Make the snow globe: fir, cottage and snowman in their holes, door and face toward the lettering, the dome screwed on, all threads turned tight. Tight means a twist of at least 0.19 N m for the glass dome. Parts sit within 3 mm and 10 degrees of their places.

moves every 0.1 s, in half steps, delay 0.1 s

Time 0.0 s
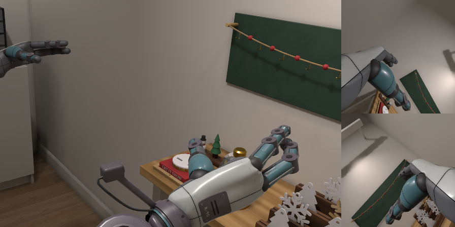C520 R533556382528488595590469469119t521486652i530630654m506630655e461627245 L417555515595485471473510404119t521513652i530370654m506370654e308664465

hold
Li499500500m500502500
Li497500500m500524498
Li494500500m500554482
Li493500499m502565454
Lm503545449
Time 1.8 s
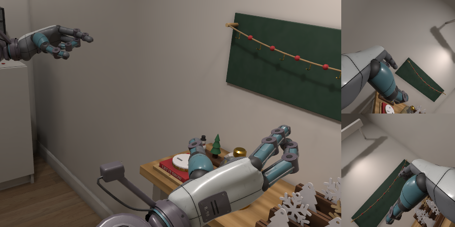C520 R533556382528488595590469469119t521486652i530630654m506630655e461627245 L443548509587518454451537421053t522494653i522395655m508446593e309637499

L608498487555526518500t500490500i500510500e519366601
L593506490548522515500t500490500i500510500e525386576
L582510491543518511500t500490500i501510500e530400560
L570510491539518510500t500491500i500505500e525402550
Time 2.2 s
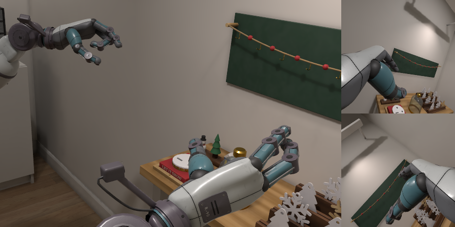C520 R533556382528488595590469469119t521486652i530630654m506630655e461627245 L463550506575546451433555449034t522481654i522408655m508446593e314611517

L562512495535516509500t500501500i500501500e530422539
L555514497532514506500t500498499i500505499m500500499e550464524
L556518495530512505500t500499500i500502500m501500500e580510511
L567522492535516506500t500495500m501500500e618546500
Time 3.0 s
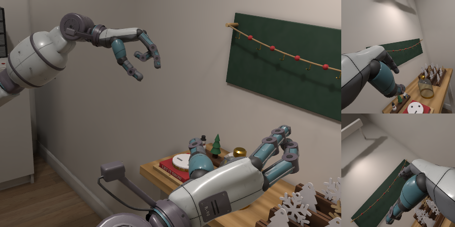C520 R533556382528488595590469469119t521486652i530630654m506630655e461627245 L494562504556577471420560506023t522473653i522413655m508446593e355608521

L614558487562528508500
L615564488563528509500i500499500
L613570488562526508500
L608570490557526507500
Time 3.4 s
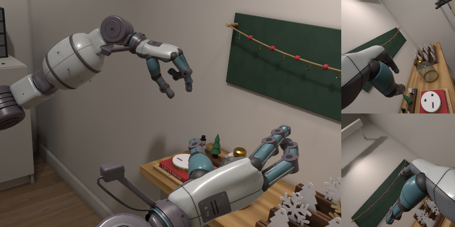C520 R533556382529488595590469469119t521486652i530630654m506630655e461627245 L518576502548588498423543547024t522473653i523412655m508446593e382603517

L591570498549522507500
L570566510540516505500
L554564520531512503500
L545562525524510502500
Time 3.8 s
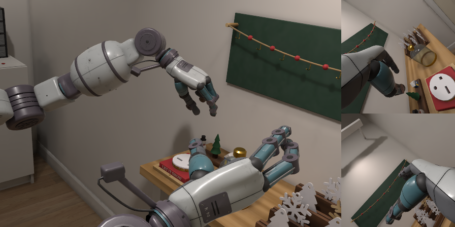C520 R533556382528488595590469469119t521486652i530630654m506630655e461627245 L535590504545587519430521568023t522473653i523412655m508446593e396600511

L538562527520510504500
L534560529519508503500
L526546522514506502500
L517530514510504501500
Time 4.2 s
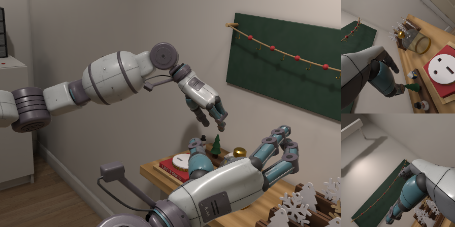C520 R533556382528488595590469469119t521486652i530630654m506630655e461627245 L542602510544586527434510574023t522473653i523412655m508446593e401600508

L508512506507502501500
L502504504503500500500
hold
L500500500
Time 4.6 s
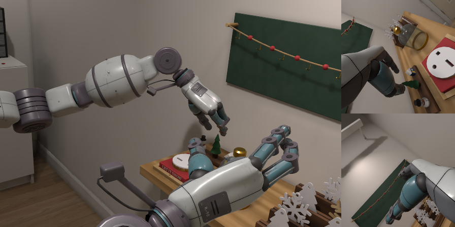C520 R533556382528488595590469469119t521486652i530630654m506630655e461627245 L543604511544585529435508575023t522473653i523412655m508446593e402600508

hold
hold
L502506501t500497500i500504500
L502514504t499495500i500505500
L506526508i500505500
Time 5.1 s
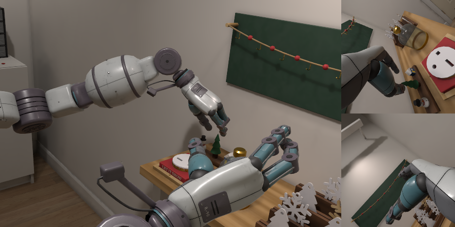C520 R533556382528488595590469469119t521486652i530630654m506630655e461627245 L543605511544585529435508575021t522471653i523414655m508446593e402600508

L509536511500498500500t500496500i501506500
L508542512t500496500i500506500
L507540511t500496500i500506500
L506528508t500496500i501506500
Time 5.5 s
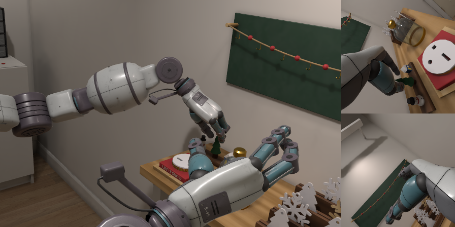C520 R533556382528488595590469469119t521486652i530630654m506630655e461627245 L545613514544585530434508575011t521465653i523422655m508446593e402604506

L503516505t500496500i501506500e499500502
L500508503t500495500i501506500
Lt500495500i501506500
Lt500498500i500502500
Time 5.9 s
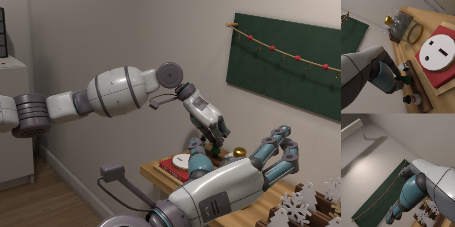C520 R533556382528488595590469469119t521486652i530630654m506630655e461627245 L546616515544585530434508575003t521461654i524428656m508446593e402604506

L503500500t500497499i500504498
L502490501t501493498i501507497m500500497
L500476500t501491497i502510497m501501496
L497454497m501500496
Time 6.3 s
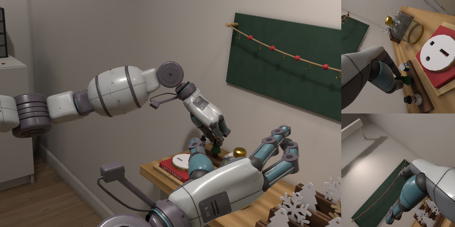C520 R533556382528488595590469469119t521486652i530630654m506630655e461627245 L546614515544585530434508575002t521460653i524429655m508446591e402604506

L491442492t501494498i501506498m500500496
L476450479t500497499i500503499m500500496
L460470466m500500496
L451490459t500496499
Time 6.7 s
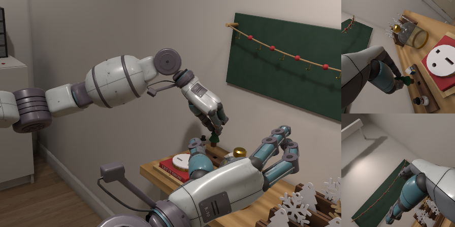C520 R533556382528488595590469469119t521486652i530630654m506630655e461627245 L541604510544585530434508575002t521460653i524430655m509446585e400601509

L447502455t501494499i501505499m500499497
L447508455
L450506457500500500500t501493499i501507498m500499497e456510518
L462504468t501492498i501508497m500499497
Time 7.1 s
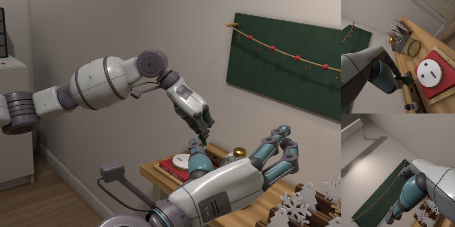C520 R533556382528488595590469469119t521486652i530630654m506630655e461627245 L530604501544584531434508575002t521459653i525430655m509445582e390605513

L475504476t501491498i501509497
L489502488499500502500i501508497
Lt502494498i501505498m500500499
Lt501497499i500503499m500501501
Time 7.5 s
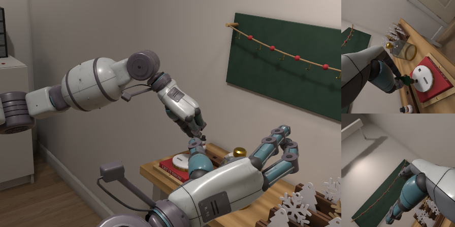C520 R533556382528488595590469469119t521486652i530630654m506630655e461627245 L526605498544584531434508574002t521459653i524430655m509444579e387605514

Lm500501502
Lm500501503
L498504499500500497500m500500503
L497508497500500494500
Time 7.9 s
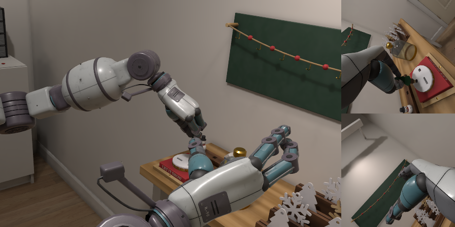C520 R533556382528488595590469469119t521486652i530630654m506630655e461627245 L526605497544584530434508574002t521460653i524429655m509445582e386606514

L496510499500500494500
L497508500
L500508500
L501510498
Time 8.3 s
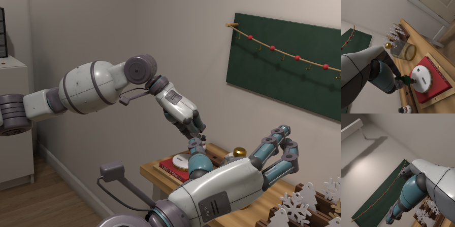C520 R533556382528488595590469469119t521486652i530630654m506630655e461627245 L526606497547583530434510574002t521460653i524429655m509445583e384607514

L500508500
hold
hold
hold
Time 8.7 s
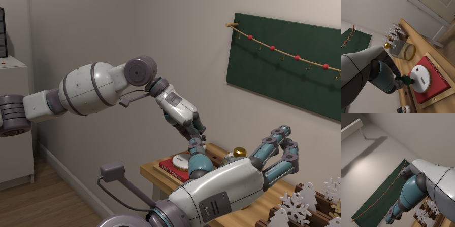C520 R533556382528488595590469469119t521486652i530630654m506630655e461627245 L526608497547583530434510574002t521460653i524429655m509445583e384608514

L500506500t501497499i501503499
L500512500t500499500i500501500
L500514500t500501500i500499500
L500508500
Lt500501500i500499500
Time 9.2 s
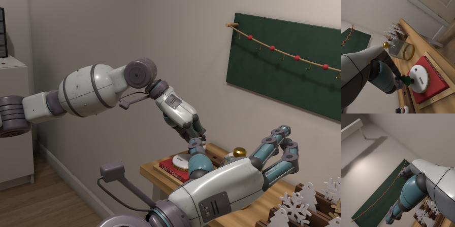C520 R533556382528488595590469469119t521486652i530630654m506630655e461627245 L526610497547583530434510574003t521460653i524428655m509445583e384609514

Lt500501500i500499500
Lt500503500i499497500
L500498500t500507500i499491500m500500502
L500486500t500509500i498488500m500502505
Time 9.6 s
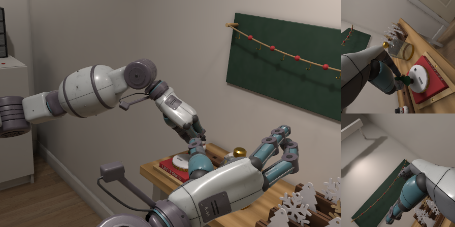C520 R533556382528488595590469469119t521486652i530630654m506630655e461627245 L526610497546583530434510574009t521464653i524424655m509445584e384609514

L503470500t500510500i498488500m500502505
L510448501t500511500i498489500m500501505
L521438503502500501500i499491500
L557452507502500504500m500500503
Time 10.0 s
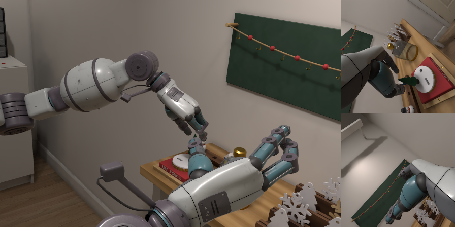C520 R533556382528488595590469469119t521486652i530630654m506630655e461627245 L528600498546583531434510574028t521477653i522409655m509447590e388604513

L589486510502502507500t501500500m500499502
L596522511502502507500t500499500
L583546510502500504500
L559564508m499500501
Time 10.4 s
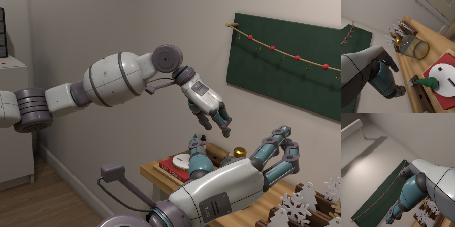C520 R533557382528488595590469469119t521486652i530630654m506630655e461627245 L546602500542585530434506575030t521477653i522406655m509446592e406600505

L539570507
L523562504
L514540502
L507518501
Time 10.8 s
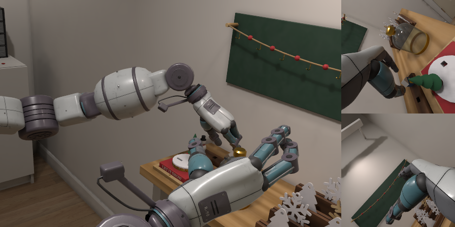C520 R533556382528488595590469469119t521486652i530630654m506630655e461627245 L553614501543585531434506575030t521477653i522406655m508446593e409604502

hold
hold
hold
L502512501t500498500i500503500e497498503
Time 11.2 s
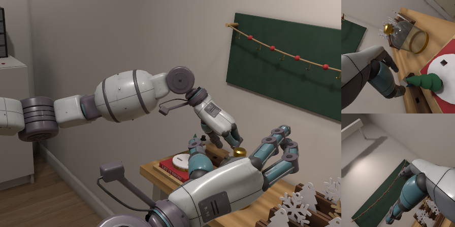C520 R533556382528488595590469469119t521486652i530630654m506630655e461627245 L553615501543585531434506575030t521477653i522406655m508446593e409604501

L505524504t500495500i500507500
L508538509
L512548510t500496500i501507500
L511542509t500497500i501507500
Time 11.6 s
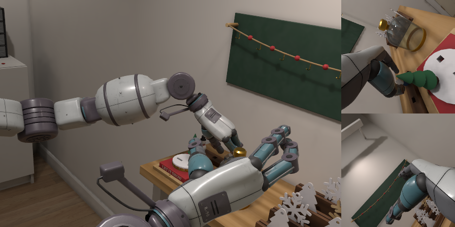C520 R533556382528488595590469469119t521486652i530630654m506630655e461627245 L554623502543585531434506575022t521472653i522413655m508446593e409606500

L508528506500500500500t500497500i501507500
L503512503t500496500i501507500
L500504500t500496500i501507500
Lt500496500i500504500
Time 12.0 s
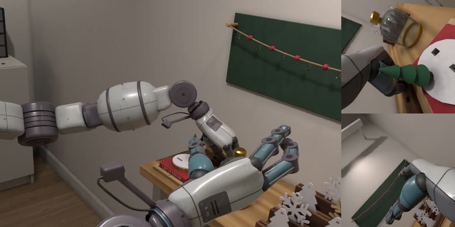C520 R533556382528488595590469469119t521486652i530630654m506630655e461627245 L555626503543585531434506575015t521469653i523420655m508446593e410607500

Lt500496500i500501499
Lt500499500i500505499
L499500502t501496499i501509498m500500498
L500490500t501493498i502512497m501501496
